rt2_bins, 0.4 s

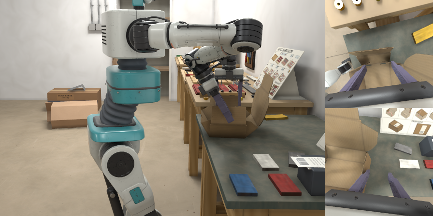R 378 -185 893, 49 -19 -85, -36 -93 0, 67. L 516 103 873, 3 -1 -100, 94 -35 3, 92. Base. Camera -199 -1328 1225, 26 94 -23, 96 -26 0

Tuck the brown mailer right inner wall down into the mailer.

0 128 129 128 128 128 128 120 118 123 123 128 127 129 140 128 128 128
